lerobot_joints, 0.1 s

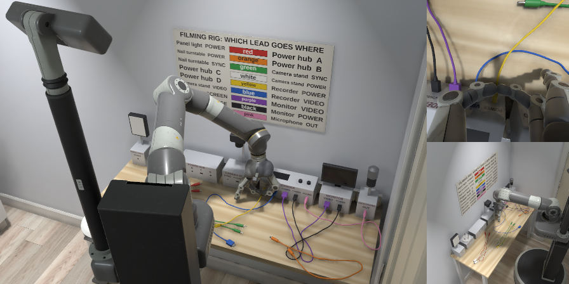R joints -14 73 -47 96 -102 -53 49, 559 -217 42, -7 -8 -99, 13 99 -9, 0, tips 0 -14 159, 30 97 176, 0 7 161, -30 95 176. Torso joints 857. Base. Camera -809 -318 1312, 79 17 -59, 16 -99 -6
{"j1.pos": -14.4, "j2.pos": 72.5, "j3.pos": -47.4, "j4.pos": 96.2, "j5.pos": -101.9, "j6.pos": -52.9, "j7.pos": 49.4, "grip.pos": 0, "thumb_x.pos": 0.0, "thumb_y.pos": -13.7, "thumb_z.pos": 158.7, "index_x.pos": 30.3, "index_y.pos": 96.9, "index_z.pos": 175.8, "middle_x.pos": 0.0, "middle_y.pos": 6.7, "middle_z.pos": 160.7, "ring_x.pos": -30.3, "ring_y.pos": 94.6, "ring_z.pos": 176.5, "t1.pos": 856.8, "forward.pos": 0.0, "left.pos": 0.0, "turn_left.pos": 0.0}

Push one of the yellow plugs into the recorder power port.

{"j1.pos": -14.2, "j2.pos": 72.8, "j3.pos": -47.6, "j4.pos": 94.5, "j5.pos": -102.2, "j6.pos": -53.4, "j7.pos": 50.5, "grip.pos": 0, "thumb_x.pos": 0.0, "thumb_y.pos": -3.5, "thumb_z.pos": 152.2, "index_x.pos": 30.3, "index_y.pos": 96.5, "index_z.pos": 175.9, "middle_x.pos": 0.0, "middle_y.pos": -8.0, "middle_z.pos": 151.4, "ring_x.pos": -30.3, "ring_y.pos": 95.2, "ring_z.pos": 175.9, "t1.pos": 857.0, "forward.pos": 0.2, "left.pos": 0.0, "turn_left.pos": 0.0}
